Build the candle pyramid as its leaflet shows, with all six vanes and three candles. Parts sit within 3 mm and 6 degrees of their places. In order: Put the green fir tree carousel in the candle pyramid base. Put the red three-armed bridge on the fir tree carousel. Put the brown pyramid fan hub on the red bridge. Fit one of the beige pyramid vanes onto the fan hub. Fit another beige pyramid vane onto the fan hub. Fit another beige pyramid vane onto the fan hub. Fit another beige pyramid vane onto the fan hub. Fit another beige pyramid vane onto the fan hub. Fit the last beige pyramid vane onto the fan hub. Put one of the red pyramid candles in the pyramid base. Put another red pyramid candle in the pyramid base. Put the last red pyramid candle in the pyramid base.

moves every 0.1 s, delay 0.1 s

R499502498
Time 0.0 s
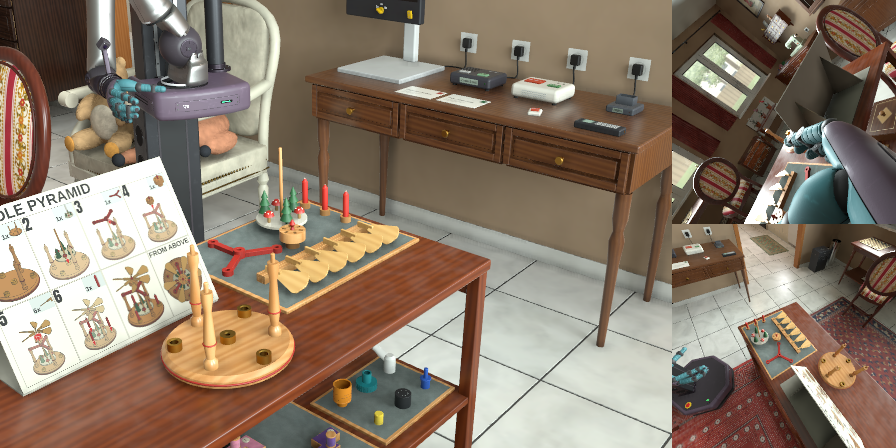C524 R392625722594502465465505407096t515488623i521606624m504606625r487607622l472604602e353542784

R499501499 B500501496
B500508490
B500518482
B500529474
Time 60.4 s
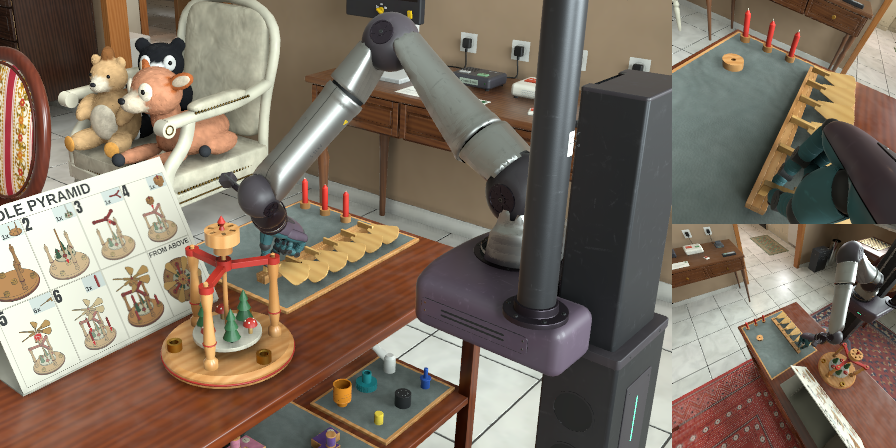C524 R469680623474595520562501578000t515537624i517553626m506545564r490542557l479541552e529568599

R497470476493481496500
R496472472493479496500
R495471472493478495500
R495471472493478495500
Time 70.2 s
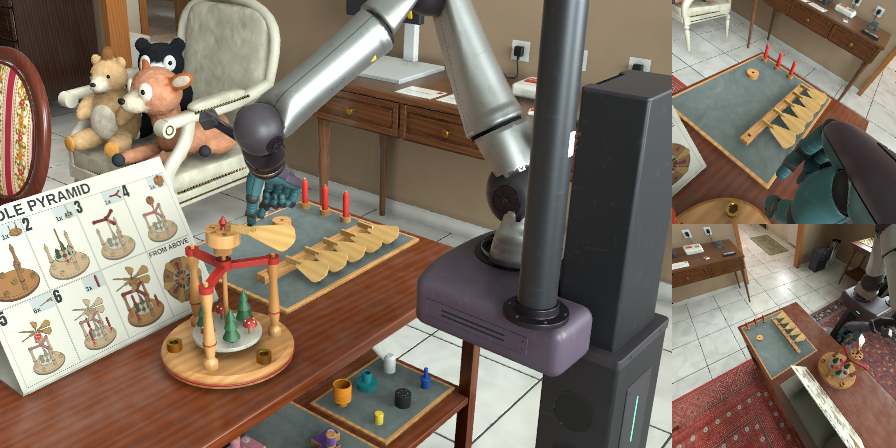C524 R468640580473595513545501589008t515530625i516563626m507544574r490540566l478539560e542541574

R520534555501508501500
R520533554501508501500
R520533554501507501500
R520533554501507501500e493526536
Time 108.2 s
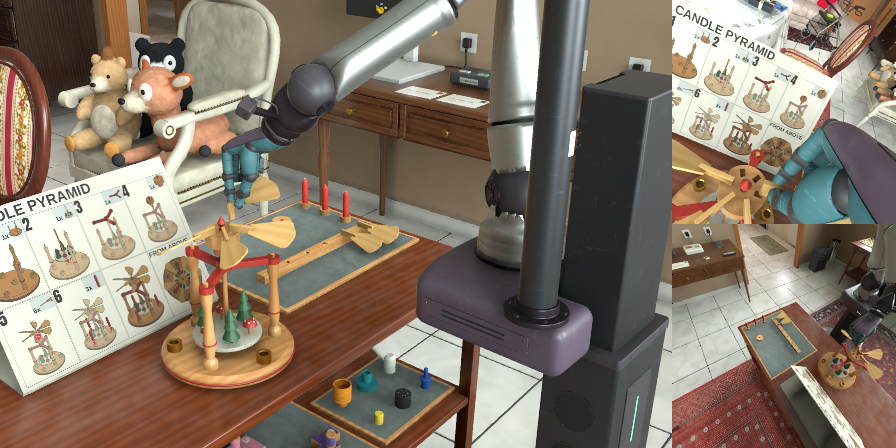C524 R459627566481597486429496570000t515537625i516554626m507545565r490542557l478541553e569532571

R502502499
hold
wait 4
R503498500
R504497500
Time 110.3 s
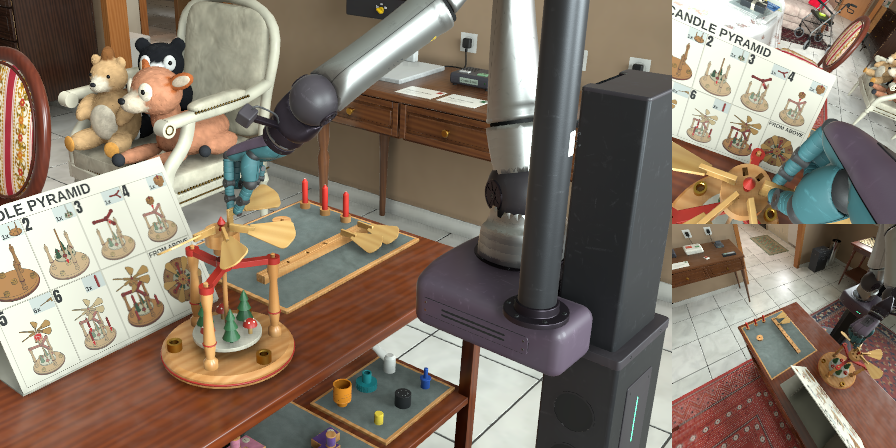C524 R459629566478597486432495573000t515537625i516554626m507545565r490542557l478541553e567532570

R502500500
hold
R502499499
hold
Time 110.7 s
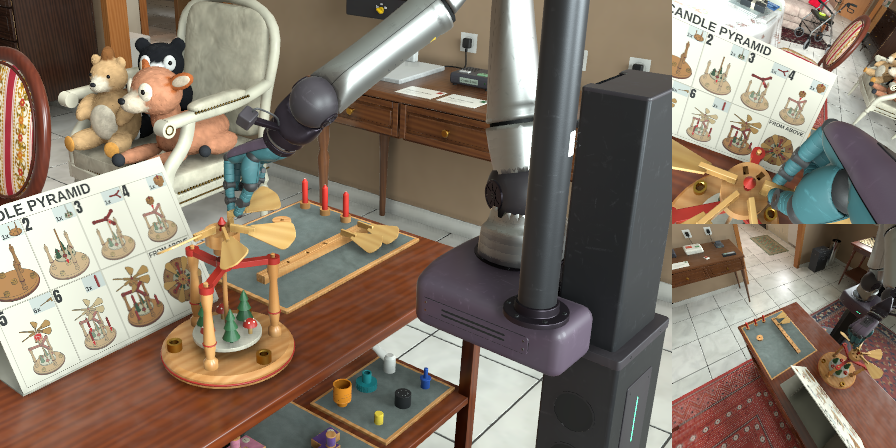C524 R459630566478597486432495573000t515537625i516554626m507545565r490542557l478541553e566532570

hold
hold
R502503500499500500500
R502507500
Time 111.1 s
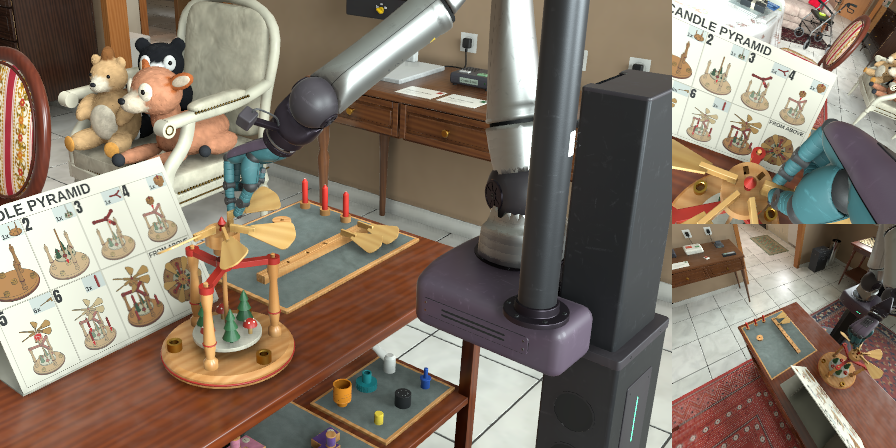C524 R459630566478597486432495573000t515537625i516554626m507545565r490542557l478541553e566532570

R503509500499503500500
R503508499499506500500
R505505497500512500500
R506502495500518500500
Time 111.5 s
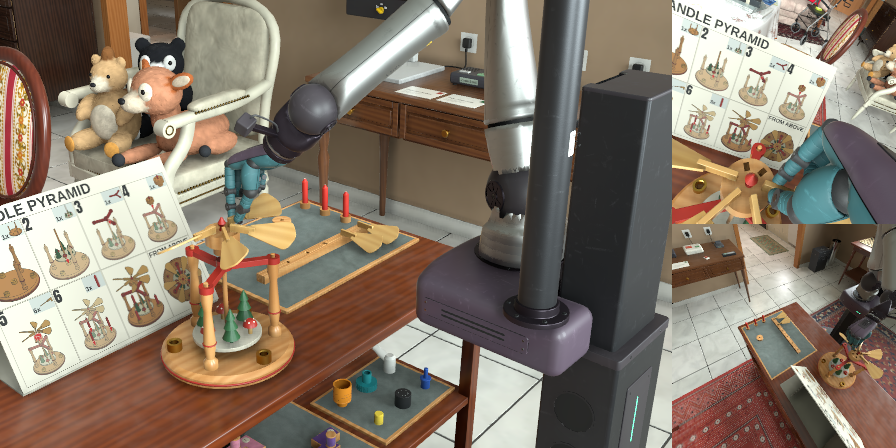C524 R459633566478596486435496576000t515537625i516554626m507545565r490542557l478541553e564533572

R506500494500522500500
R505500493500523500500
R505500493500524500500
R505500492500524500500
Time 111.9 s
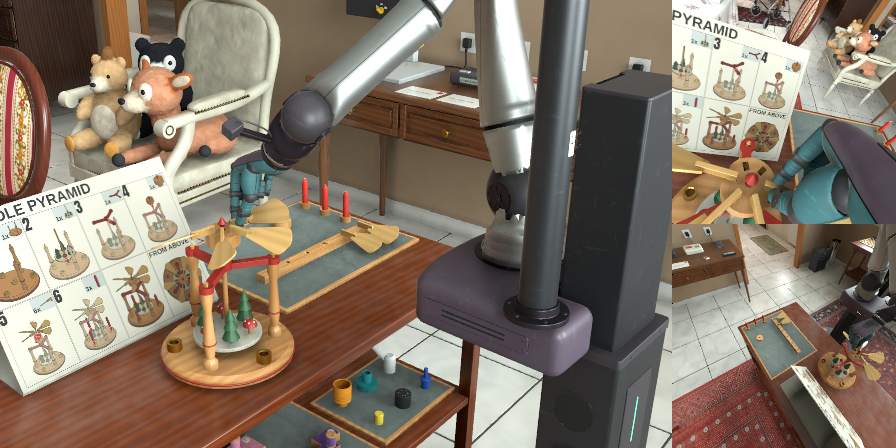C524 R460634564475596492456496590000t515537625i516554626m507545565r490542557l478541553e559533570

R504499492500524500500
R504499492500524500500
R503500492500524500500
R503500492500524500500
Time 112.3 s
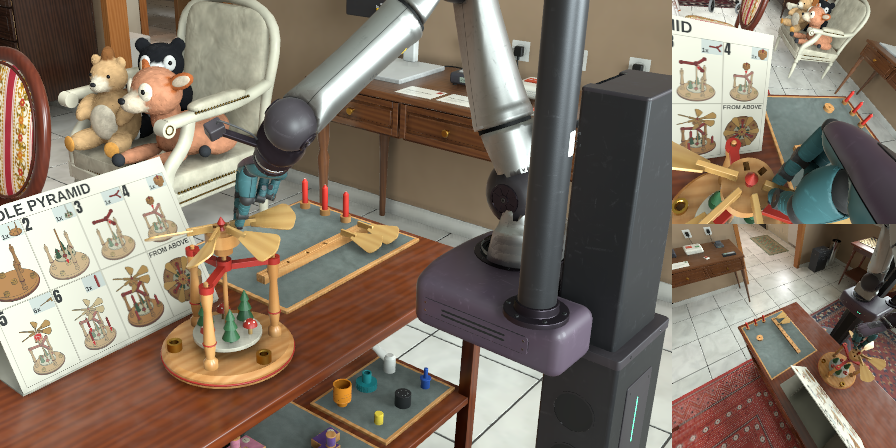C524 R461633562474596499484496599000t515537625i516554626m507545565r490542557l478541553e551535569

R502500492500524500500
R501500492500524500500
R501500492500524500500
R501500492500523500500
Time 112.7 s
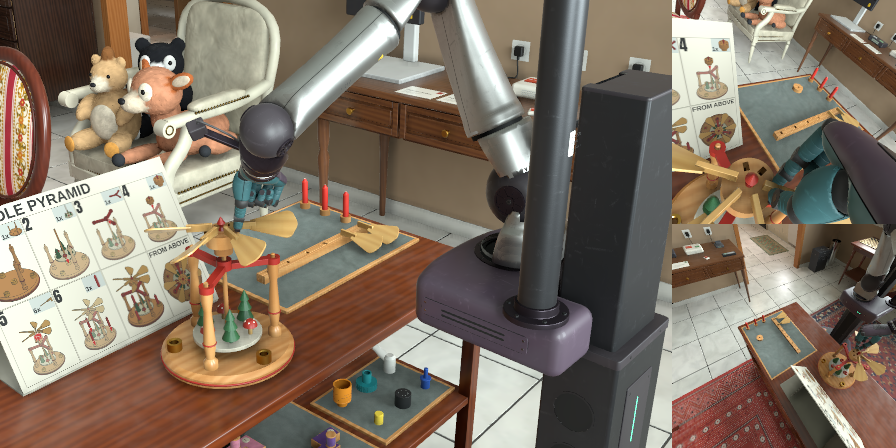C524 R461633560474596507512496599000t515537625i516554626m507545565r490542557l478541553e541539568

R501500494500519500500t502509497i501492497
R501501495500514500500
R501501497500509500500
R501500498500504500500
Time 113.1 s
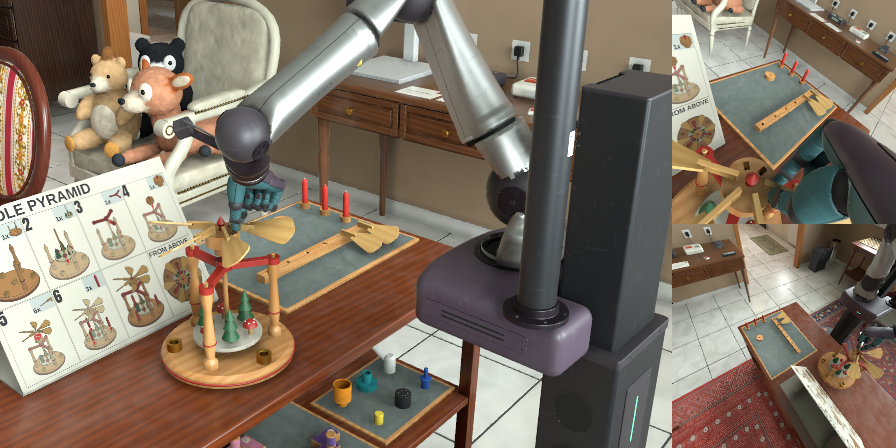C524 R461633558476596512533496594000t515538624i516554626m507545565r490542557l478541553e534542566

hold
hold
hold
hold
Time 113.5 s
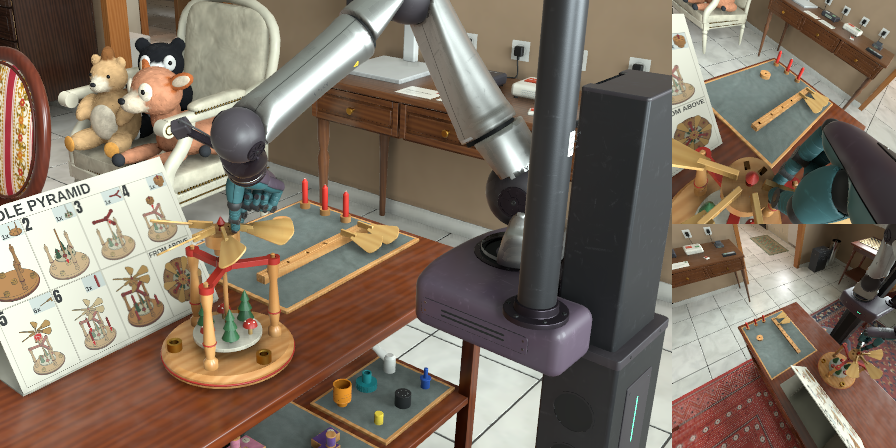C524 R461633558477596513535496594000t515538624i516554626m507545565r490542557l478541553e533543566

hold
R501501499
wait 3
R502501500t501506498i501493498
Rt500502499i500498499
Rt500499500i500501500
Rt500497500i499503500
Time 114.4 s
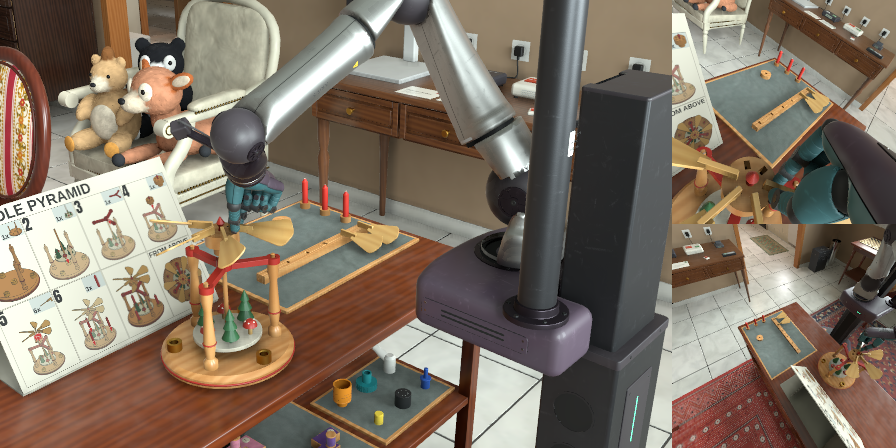C524 R461634558477596513535496594000t515537624i516555626m507545565r490542557l478541553e532543566

Rt500495500i499505500
Rt500492500i499509499m500499503r500499504l500499502
Rt500495500i499507499m500499505l500499504
Ri500504500m500501504
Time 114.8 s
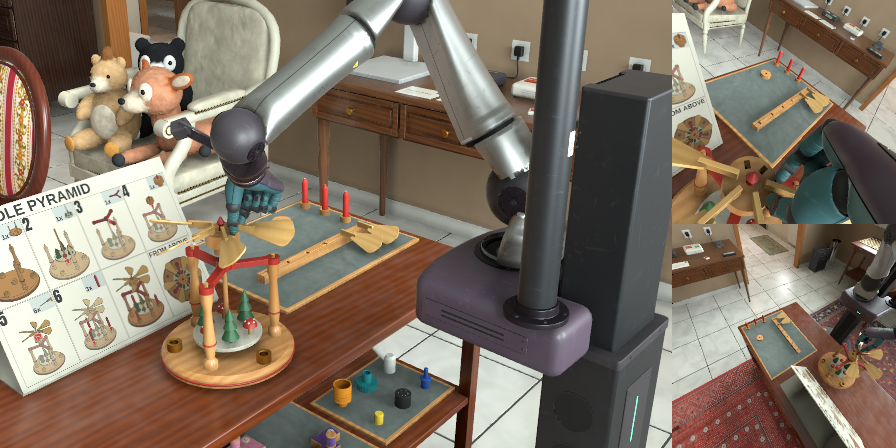C524 R461634558477596513535496594007t515531624i515562625m507544567r490542559l478540554e532543566

R502499499m500501504r500500502l500500503
R502494499m500500502r500500502
R502488500i500499500m499500502r500500502l501500502
R505485507500501500500m499500502r500500502
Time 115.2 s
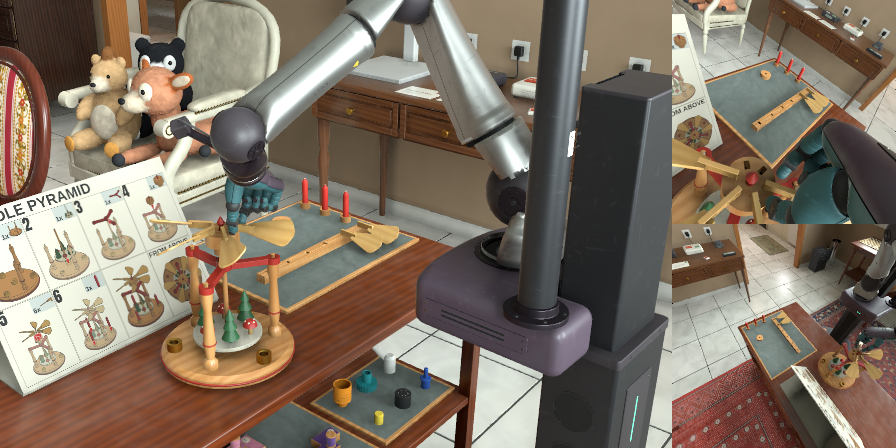C524 R461633558477596513535496594010t515530624i516564626m507544571r490541563l478540557e533543566

R509487515500502501500r500500502
R516498528500503501500t500501500l500499501
R522509539500504501500m500499501
R527518549500505501500r500499501
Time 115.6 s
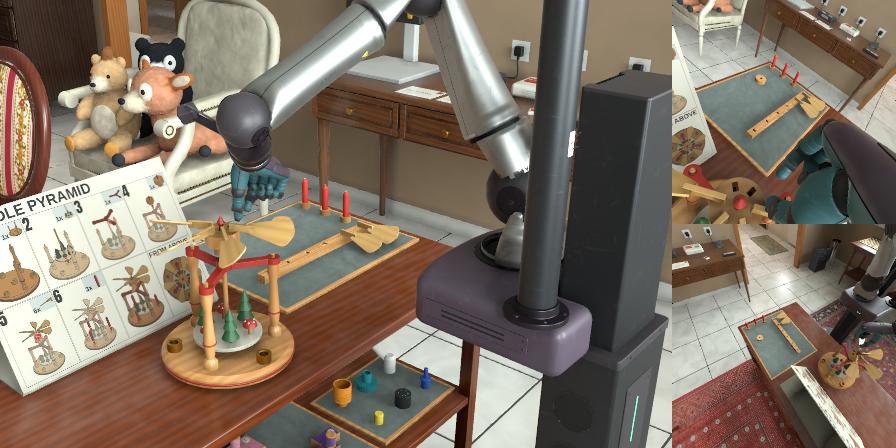C524 R464630565476596513537496593009t515530624i516564626m506544573r490541565l478539559e538540566

R530522554500505501500m500499501
R531524557500505502500r500499501
R532524557500505502500l501500500
R531523557500505502500
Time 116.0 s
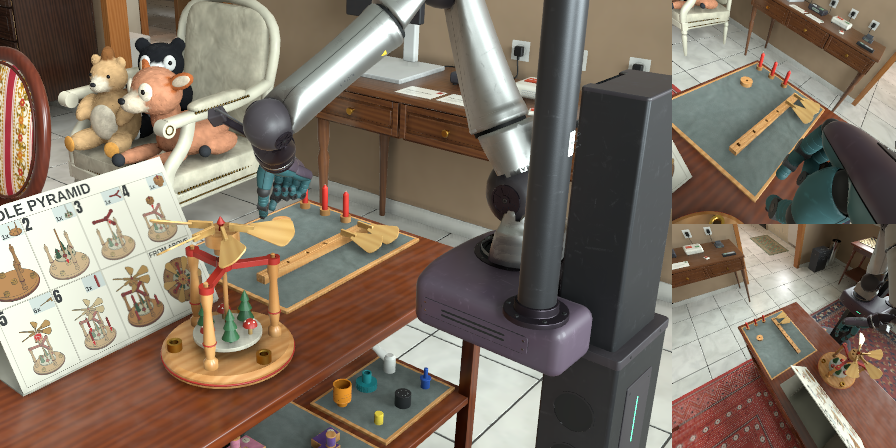C524 R473637583476596515543497590008t515531624i516563626m506543574r490540566l478539559e546538570

R531523557500506501500
R531523557500506501500e504512530
R531524557500506501500
R532524557500505502500
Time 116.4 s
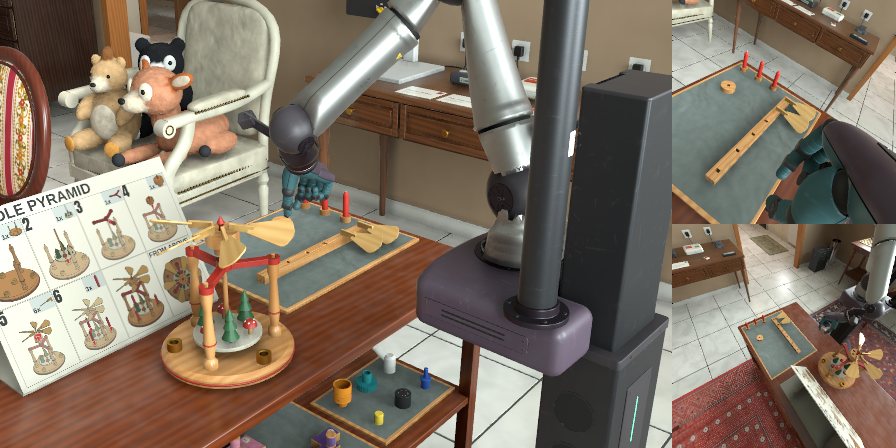C524 R482645603476596516549498587008t515530624i516563626m506543574r490540566l479539559e552537575

R531524557500505502500
R531524557500505502500
R531524557500506501500
R531524557501506501500
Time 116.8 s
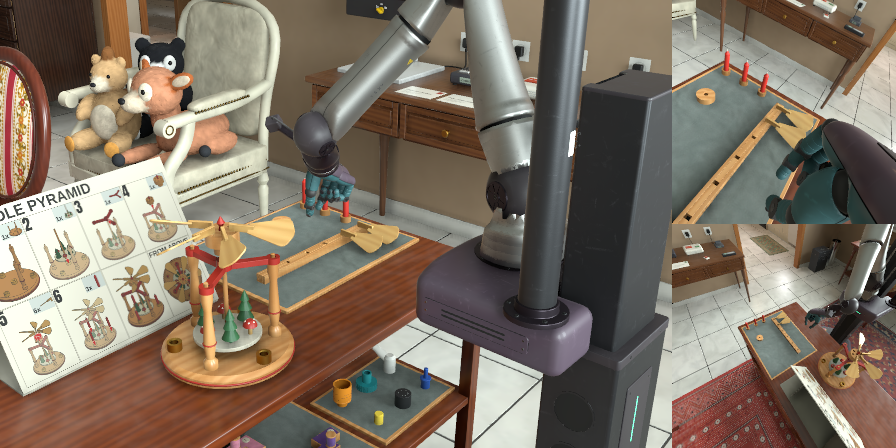C524 R492653623475595517554499584008t515531624i516563626m506543574r490540566l479539559e556539582

R531524557501506502500
R531524557501505502500
R531523557501505502500
R531524557501505501500
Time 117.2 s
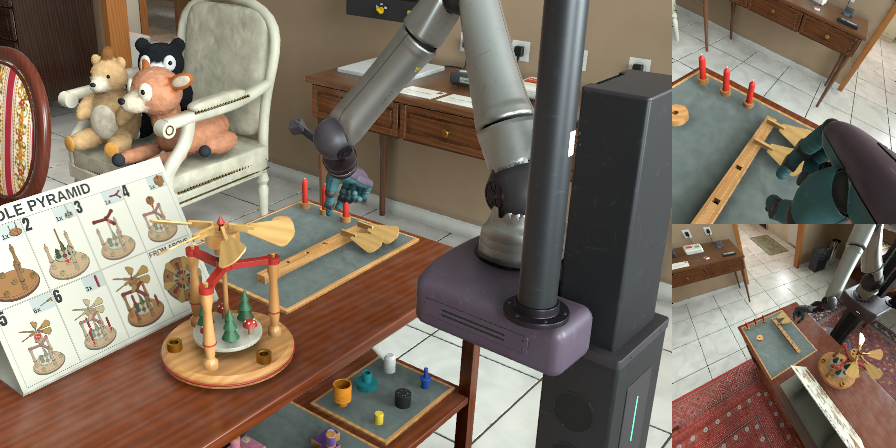C524 R502662643475595519559500580008t515531624i516563626m506543574r490540566l479539559e558544590

R529524556501506501500e502534541
R523528550501505501500e498538541
R516531541501504501500
R507529527
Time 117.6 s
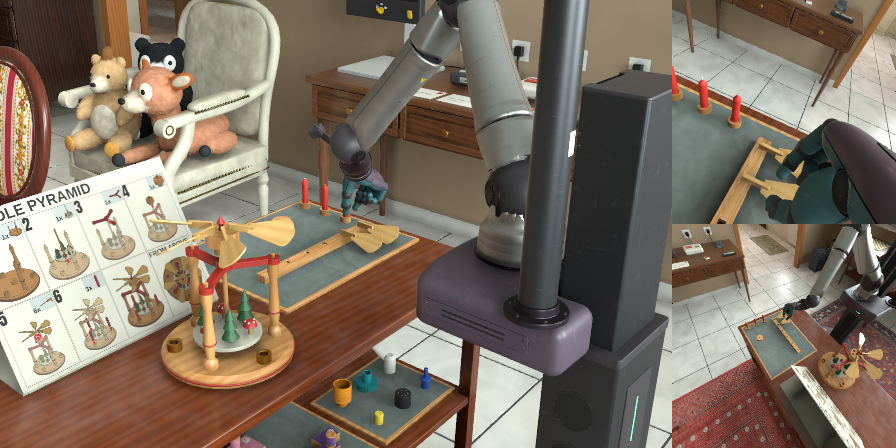C524 R511670662475594521564500577008t515531624i516563626m506543574r490540566l479539559e561551600

R501523515
R499514506
hold
hold
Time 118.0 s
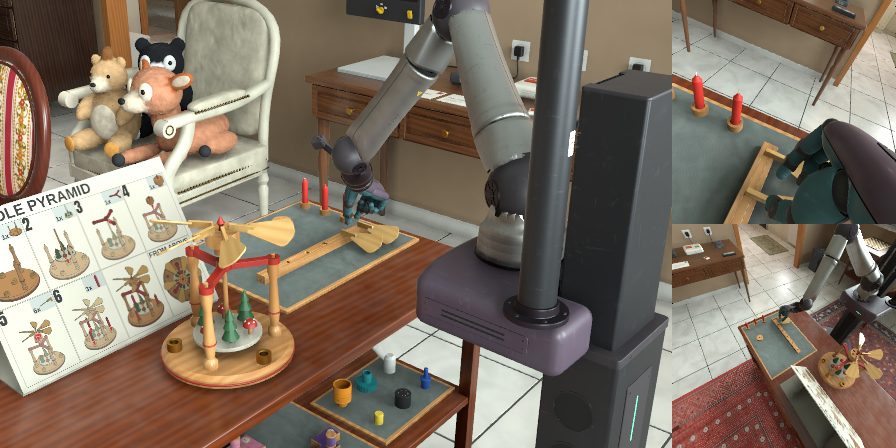C524 R511678668475594522565500576008t515531624i516563626m506543574r490540566l479539559e559558606

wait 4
R501500498
hold
hold
hold
R499505500
R497510502
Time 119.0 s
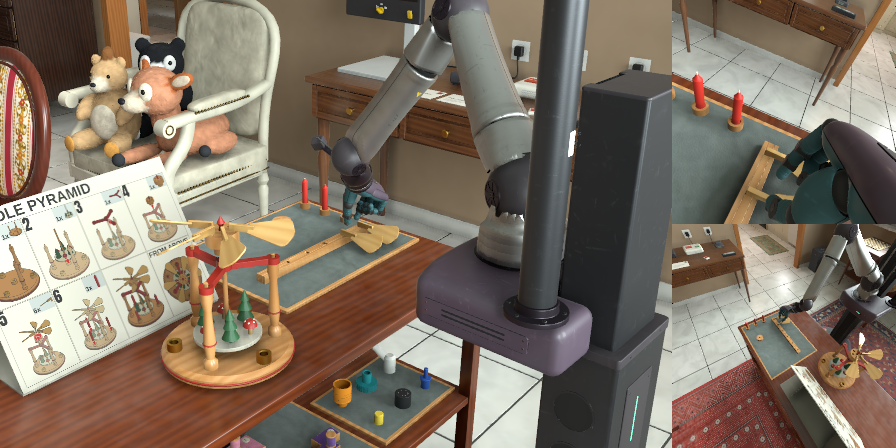C524 R511678668475594522565500576008t515531624i516563626m506543574r490540566l479539559e558558607

R494517504
R493521505500500501500
R495521504
R497517502
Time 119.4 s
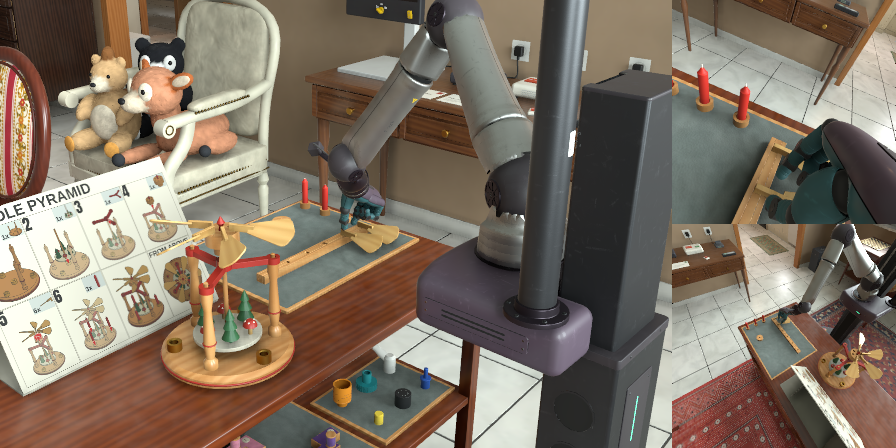C524 R509682669475594522565500576008t515531624i516563626m506543574r490540566l479539559e556562609

hold
hold
R501501499
Rt500505500i500494500
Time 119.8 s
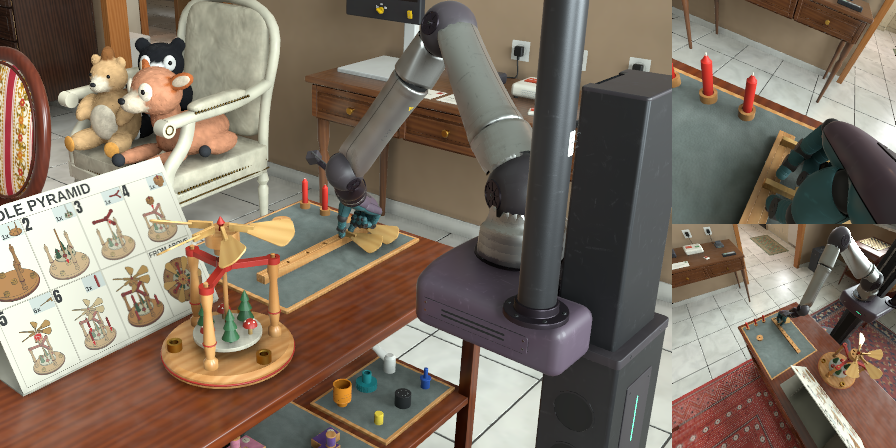C524 R508687670474594522565500576008t515531624i516563626m506543574r490540566l479539559e554565611

hold
Rt500505500i500493500
Rt500505500i501493500
Rt500505500i501493500
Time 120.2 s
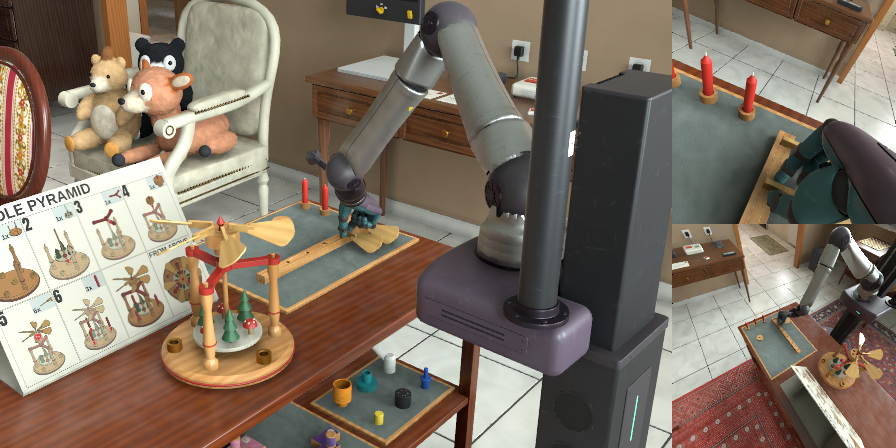C524 R508687670474594522565500576000t515536624i516557626m506543574r490540566l479539559e554565611

Rt500505500i501495499
Rt501504499i501493498
Rt501507497i502490497m500500497r500500497l500500498
Rt501507497
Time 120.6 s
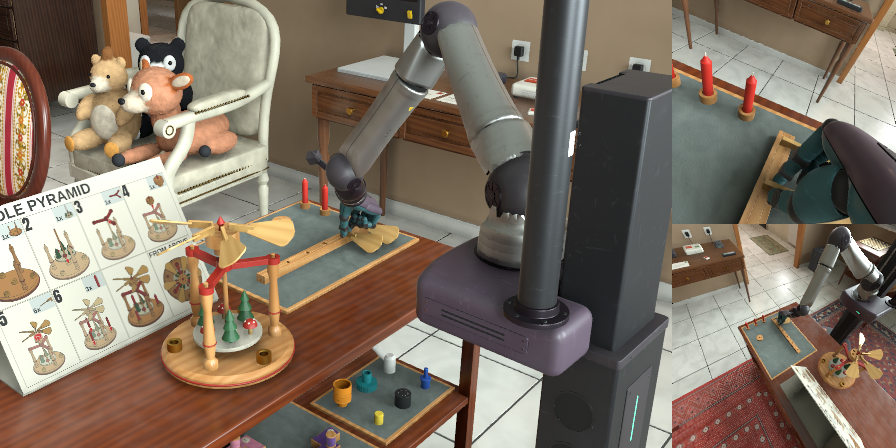C524 R508687670474594522565500576000t515537625i516555626m506543574r490540566l479539559e554565611

Rt501510497i502489497m500500497r500500497l501500497
Rm500500497r500500497
Rt501509497m501500497l501501498
Rm501500497r500500497l500500498
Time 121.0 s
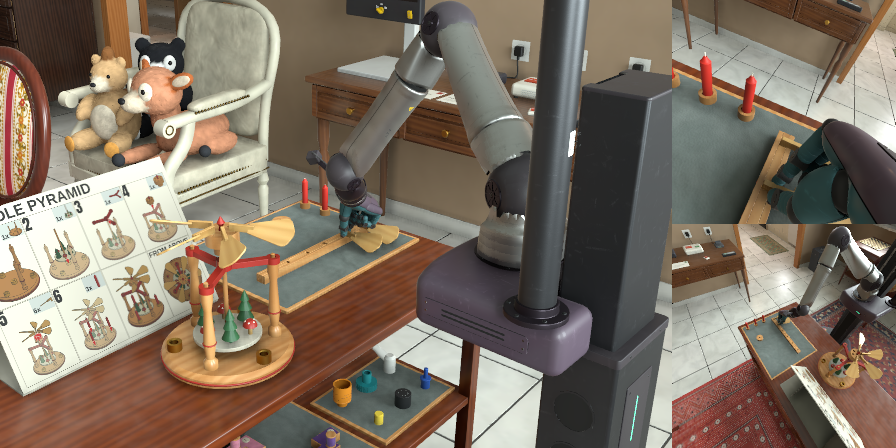C524 R508687670474594522565500576000t515537625i517553626m506543570r490540562l479539556e554565611

Rm500500497l500500498
hold
R500497499m500501498r500501498l500501498
R500492499500499500500
R499484496499498500500
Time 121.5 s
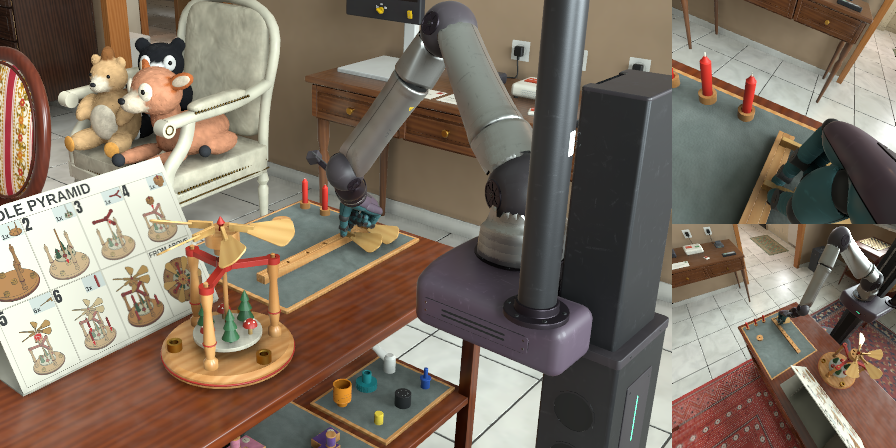C524 R508687670474594522565500576000t515537625i517553626m506544566r490540559l479540553e555565611

R498476492499497500500m500500499r500502499l500501499
R493473483497493499500
R488473472495488499500i500492497
R483474462494484498500
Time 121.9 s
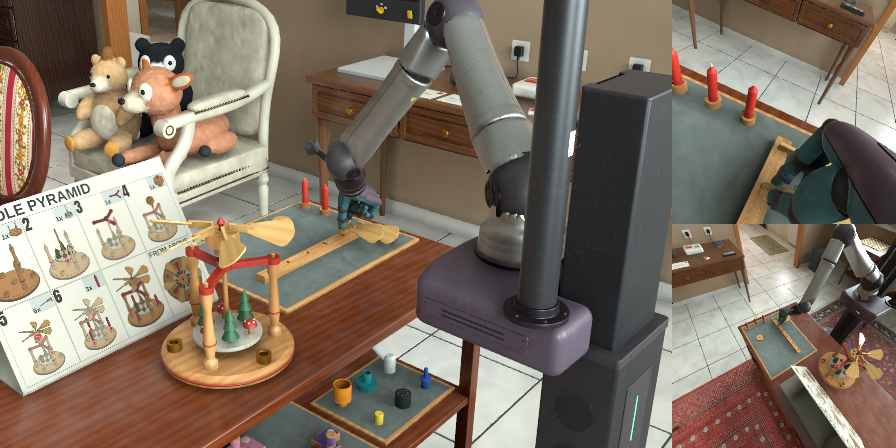C524 R507680667474595519562501578000t515536625i518552626m507544565r490542557l478541552e557560608

R479473456493481497500
R477473452492479497500
R476473451492479496500
R476472450492478496500
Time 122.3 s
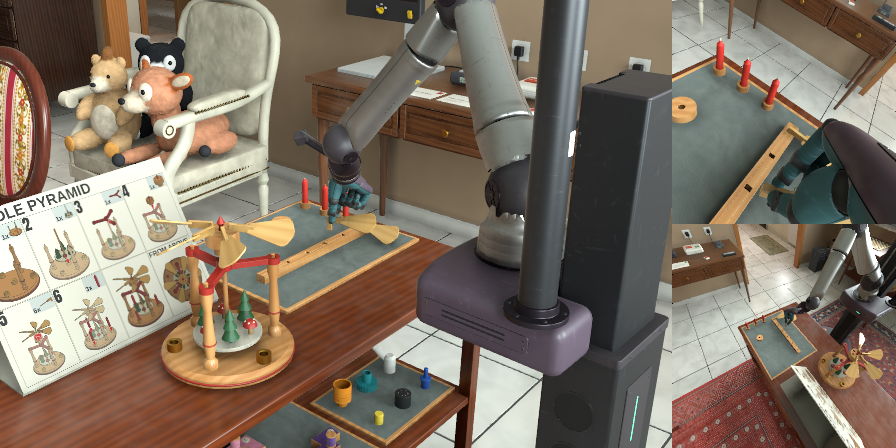C524 R500671653474596506545506589000t514535625i517551625m507544564r490542557l478541552e560551600

R475472449493478495500t503512497i501494498
R475471448493478495500
R474471447495478496500e500497497
R474471447496477497500
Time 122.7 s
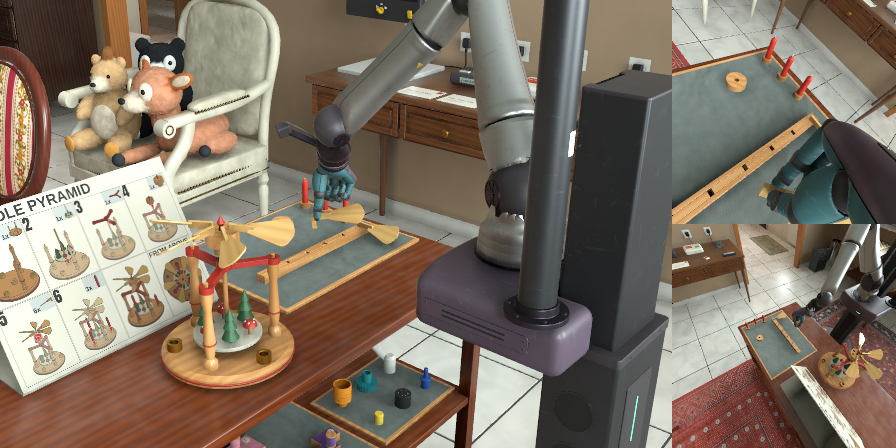C524 R492661636480598492522512597000t515535625i517551625m507544564r490542557l478541552e563544592

R474471446497477498500
R474470446498477499500
R474470445499477500500
R474470445501477501500
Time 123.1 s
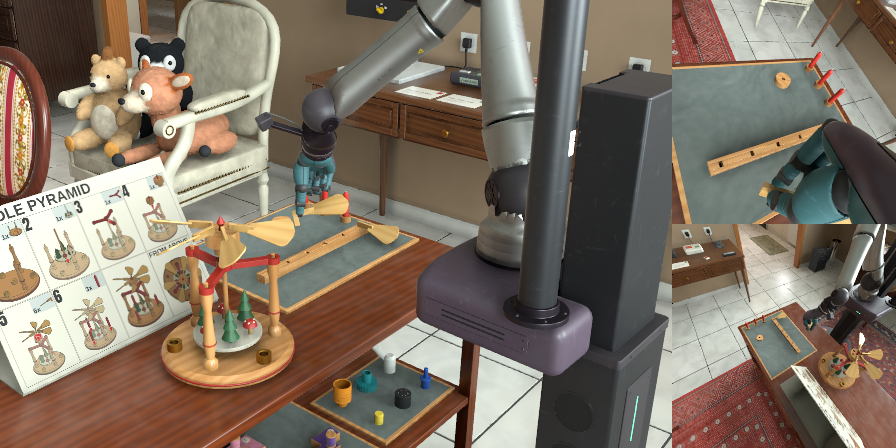C524 R483651617487598484496515599000t515535625i517551625m507544564r490542557l478541552e565539586

R475469445502477503500
R475469445502477504500
R476470446502477505500
R476470447502477506500
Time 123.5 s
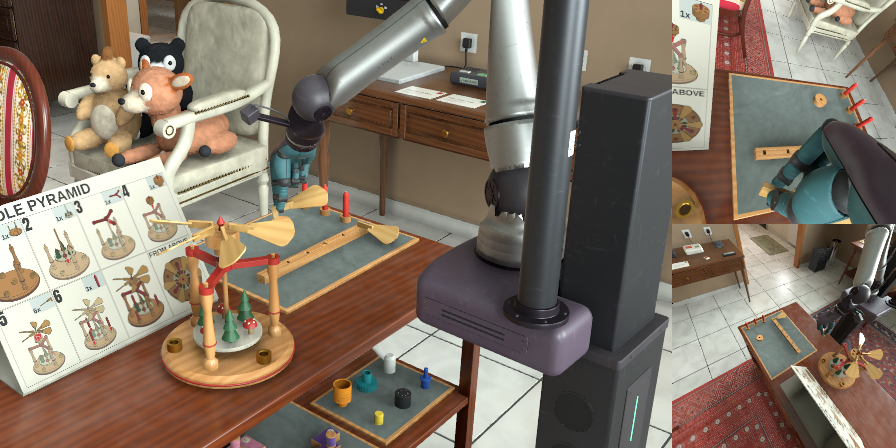C524 R474641598489598483469513594000t515535625i517551625m507544564r490542557l478541552e567535578

R477470447502478507500
R478470448501478508500
R479471450500479507500
R482476456500482507500
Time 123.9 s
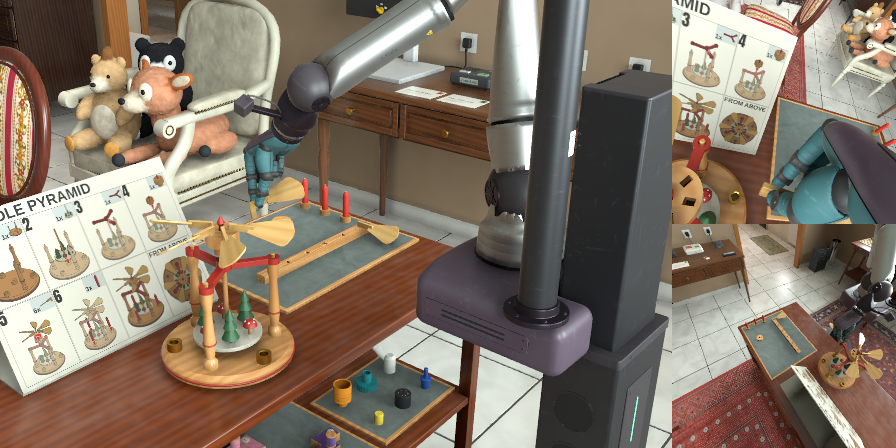C524 R465631580487598483445507583000t515535625i517551625m507544564r490542557l478541552e569533573

R486483465500485505500
R491493475500490504500
R496503486499494503500
R499508493
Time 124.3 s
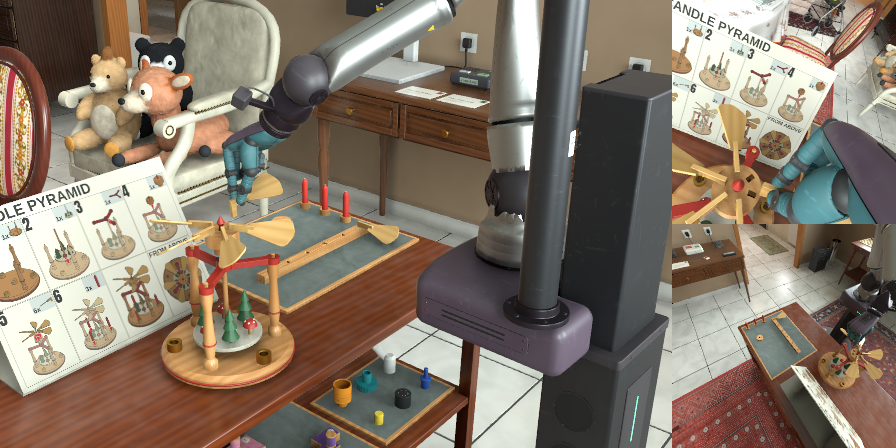C524 R459625567485597481430503571000t515535625i517551625m507544564r490542557l478541552e569533572

hold
R502502499
hold
R503499500500500500500
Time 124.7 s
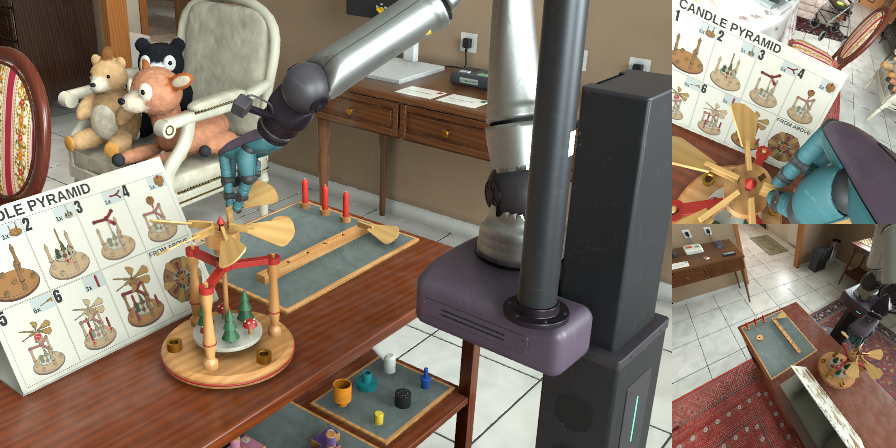C524 R458628566484597480428503570000t515535625i517551625m507544564r490542557l478541552e567533573

hold
hold
R502498500499502500500
R502499501498504500500
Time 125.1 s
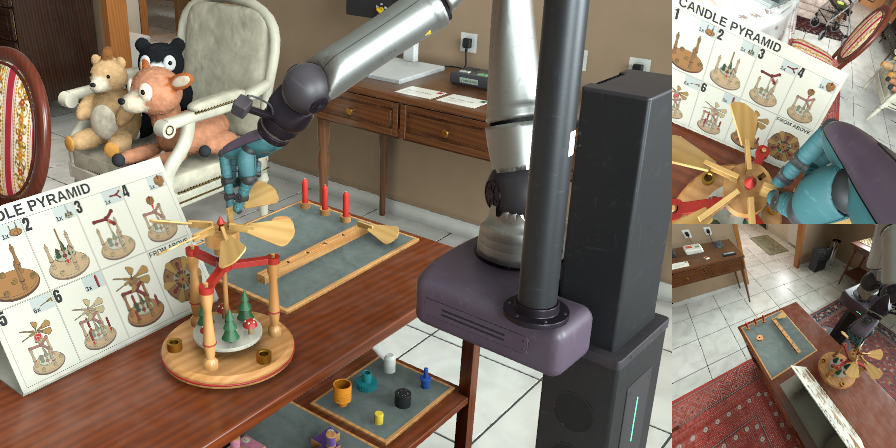C524 R458628566485597480428503570000t515536625i517551626m507544564r490542557l478541552e567533574

R502499501498506500500
R502500501497506501500
R502501501
R502502501
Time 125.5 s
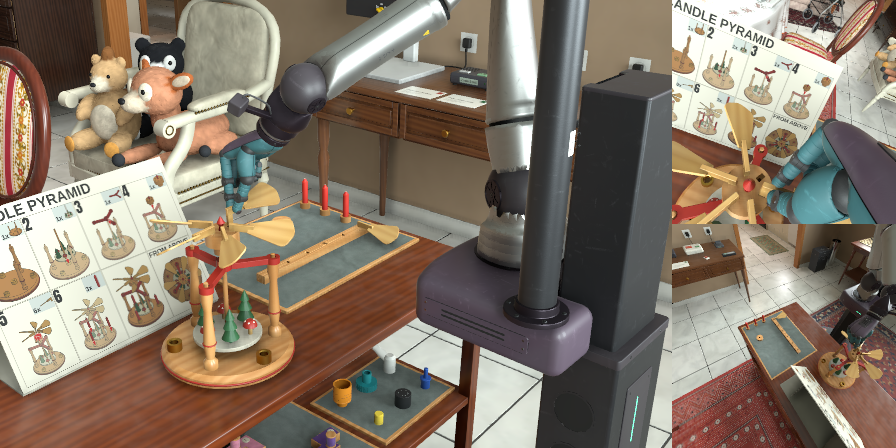C524 R458628566483596478433505574000t515536625i517552626m507544564r490542557l478541552e566533573

R502502500
R502502500500500500500
R503501499
hold
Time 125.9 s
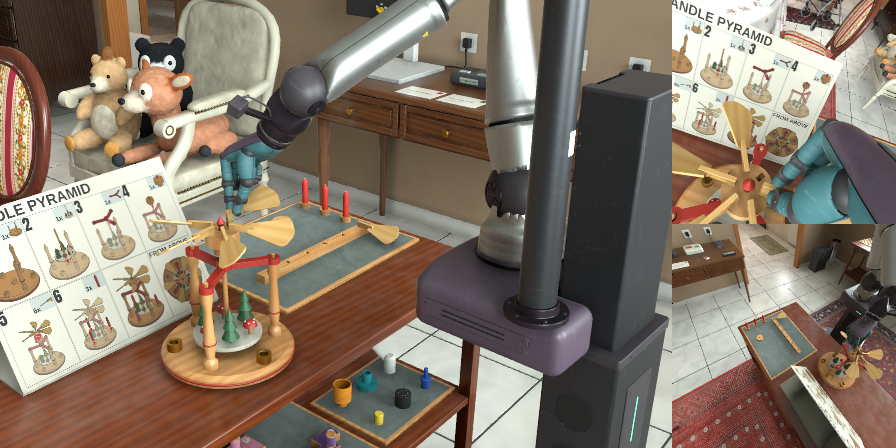C524 R458630567483596478433506574000t515536625i517552626m507544564r490542557l478541552e566534574

hold
hold
hold
hold
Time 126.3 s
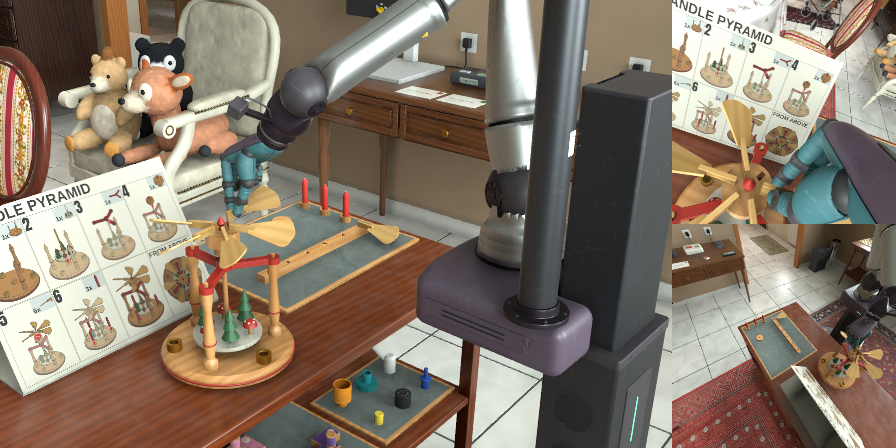C524 R458630566483596478433506574000t515536625i517552626m507544564r490542557l478541552e566534574

R502498500
R503497500
hold
hold
hold
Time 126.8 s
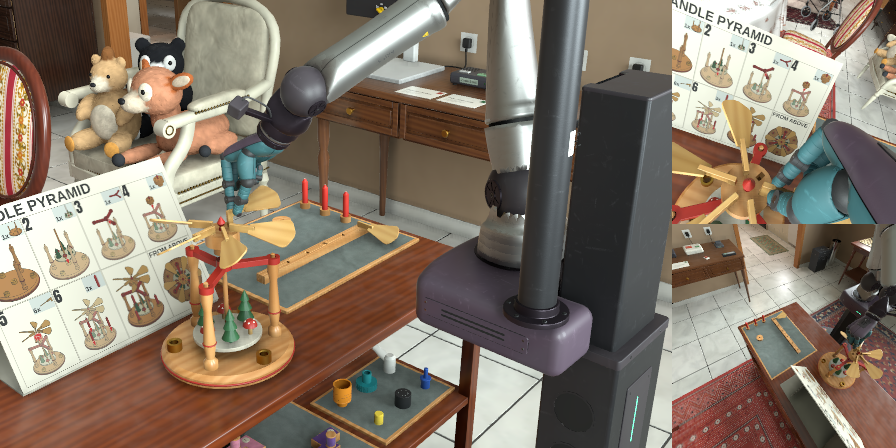C524 R458630566483596478433506574000t515536625i517552626m507544564r490542557l478541552e566534574

hold
hold
R503503500
R503507500
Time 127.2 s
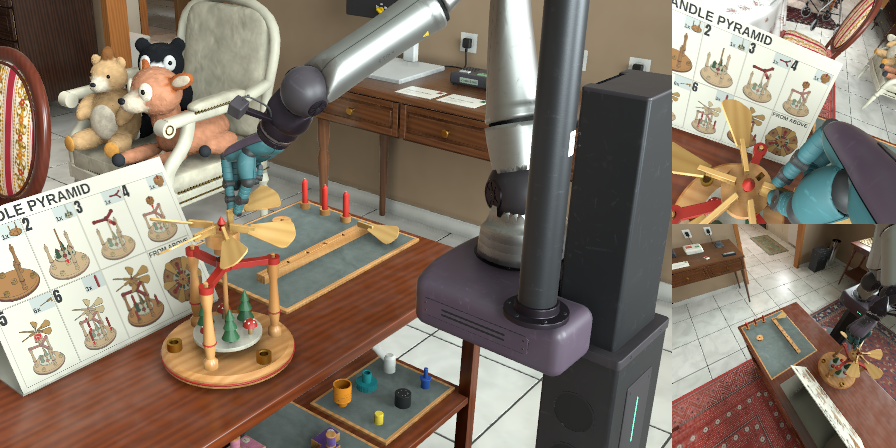C524 R458629566483596478433506574000t515536625i517552626m507544564r490542557l478541552e566534574

R503510499500502500500
R503509498500505500500
R505506497500511500500
R506502496500517501500
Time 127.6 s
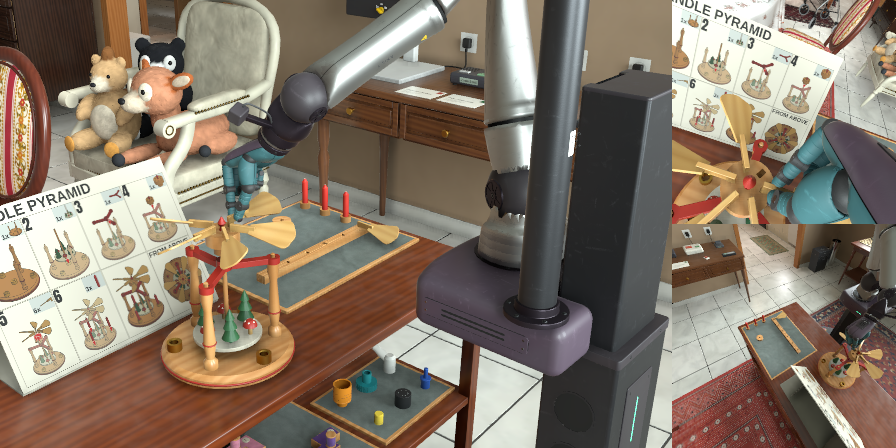C524 R459633567483596478435506576000t515536625i517552626m507544564r490542557l478541552e564534574

R507500494500522501500
R506499494501523500500
R506499493500524500500
R505499493500524500500
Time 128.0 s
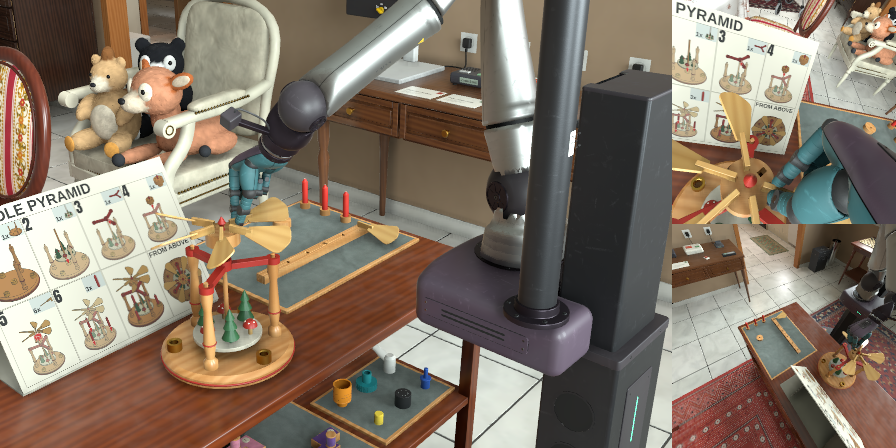C524 R460633565478596483454505588000t515536625i517552626m507544564r490542557l478541552e561533569

R505499493500524500500
R504499492500524500500
R504500492500523500500
R504500492500524500500
